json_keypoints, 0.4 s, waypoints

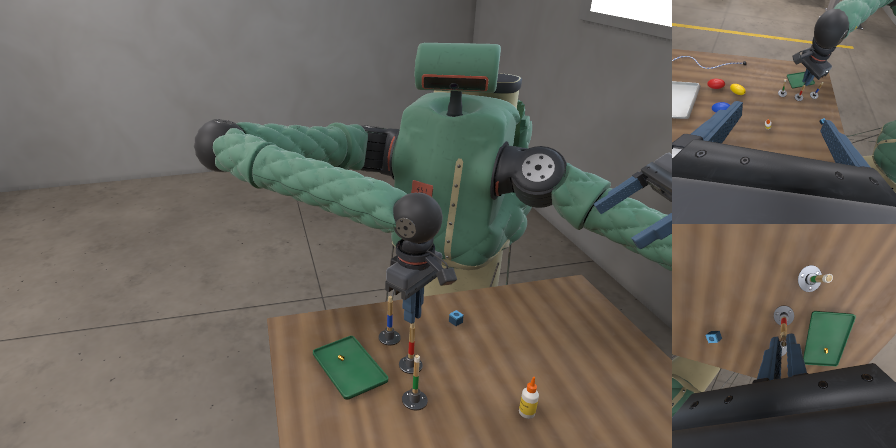R 652 139 134, 0 0 -100, 97 -26 0, 9. L 576 445 373, 43 -66 -61, -86 -51 -4, 110. Camera 1409 429 773, -75 -45 -48, -50 87 -3
{"right": {"points": [651.9, 138.3, 253.9, 637.4, 142.5, 134.0, 665.9, 134.9, 133.9]}, "left": {"points": [524.6, 525.2, 446.2, 520.1, 412.2, 369.8, 631.6, 478.8, 375.4]}}

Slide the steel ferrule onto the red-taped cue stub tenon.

{"right": {"points": [651.5, 139.3, 247.3, 638.5, 143.1, 127.4, 664.0, 136.3, 127.3]}, "left": {"points": [524.6, 525.1, 446.3, 520.0, 412.0, 370.0, 631.6, 478.5, 375.5]}}
